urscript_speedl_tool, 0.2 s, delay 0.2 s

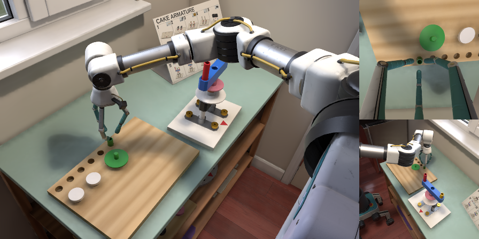R -192 747 711, 0 100 0, -93 0 -37, 33, tips 0 -23 199, 20 11 200, -20 11 199. Base. Camera 830, 5 69 73, 100 -7 0

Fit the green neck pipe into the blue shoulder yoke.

speedl(in_tool([-0.002, 0.000, 0.002, 0.04, -0.01, 0.00]), a=5)
rq_move(206)
set_thumb([0.000, 0.000, 0.000])
set_index([0.000, 0.000, 0.000])
set_middle([0.000, 0.000, 0.000])
set_base([0.000, 0.000, 0.00])
